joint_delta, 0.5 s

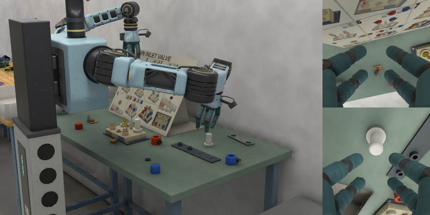R joints 78 51 -82 98 -84 86 16, 466 -184 854, -12 21 -97, -86 -50 0, 31, tips 19 -24 131, 19 24 131, -19 23 131, -19 -24 131. L joints 114 69 -90 115 -73 106 -52, 402 283 1033, 0 0 -100, -17 -99 0, 24, tips 19 20 131, 19 -20 131, -19 -19 131, -19 19 131. Torso joints 624. Base. Camera -461 -1439 1354, 49 83 -27, 86 -51 -1

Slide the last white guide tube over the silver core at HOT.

R460492481485469455486499t500500500i500500500m500500500r500500500 L500500500500500500500501t500500501i500500500m500500500r500500500
